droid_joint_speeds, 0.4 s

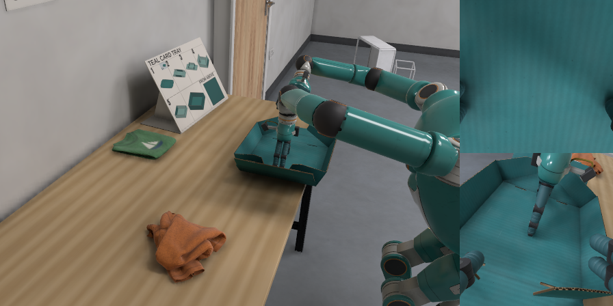R joints 81 76 -35 82 138 -78 1, 564 -205 920, -3 87 -49, 94 19 29, 99, tips 0 -58 146, 12 57 147, -12 58 146. L joints 134 39 -96 80 -72 78 -26, 559 3 817, 1 0 -100, -3 -100 0, 126, tips 0 75 145, 12 -74 147, -12 -74 146. Torso joints 322. Base. Camera 383 1286 1548, 24 -84 -48, -96 -29 3

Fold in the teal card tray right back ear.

[-0.46, -0.01, 0.29, 0.16, 0.30, 0.26, 0.20, 0.19, 0.000, -0.005, 0.000, 0.000, 0.000, 0.000, 0.000, 0.004, 0.000, -0.01, 0.00, 0.00, 0.00, 0.00, -0.01, 0.00, 0.07, 0.000, -0.004, 0.003, 0.000, -0.002, 0.001, 0.000, 0.000, 0.004, 0.004, 0.000, 0.000, 0.000]
